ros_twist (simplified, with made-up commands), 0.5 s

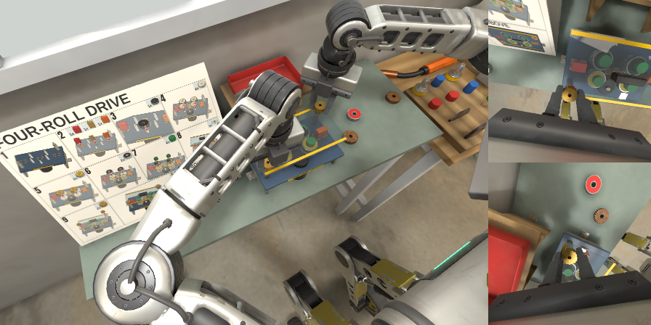R 480 -79 130, 0 0 -100, -85 -52 0, 26. L 416 112 130, 1 0 -100, -17 -99 0, 26. Camera 211 267 624, 42 -20 -89, -51 -86 -4

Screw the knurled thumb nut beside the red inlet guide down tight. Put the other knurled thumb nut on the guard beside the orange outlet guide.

right_twist: {linear: {x: 0.000, y: -0.001, z: -0.001}, angular: {x: 0.01, y: 0.00, z: -1.98}}
right_gripper: {position: 0.000}
left_twist: {linear: {x: 0.000, y: 0.001, z: 0.000}, angular: {x: 0.02, y: 0.01, z: -1.98}}
left_gripper: {position: 0.000}
